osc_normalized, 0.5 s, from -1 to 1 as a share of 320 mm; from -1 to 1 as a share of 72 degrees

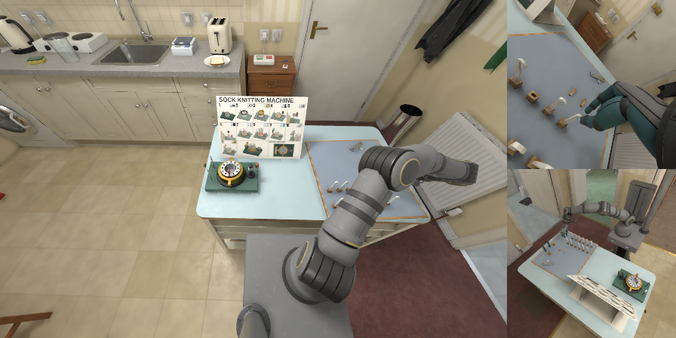R 403 -401 111, 0 0 -100, 100 6 0, 1, tips 12 29 105, 13 49 106, 6 37 62. Base. Camera 12 159 697, 58 1 -81, 2 -100 0

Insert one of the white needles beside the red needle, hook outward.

[-0.001, 0.001, -0.057, 0.000, 0.000, 0.000, 0.91, 0.000, -0.006, 0.000, -0.001, 0.008, 0.000, 0.000, 0.000, 0.000, 0.000, 0.000, 0.000]
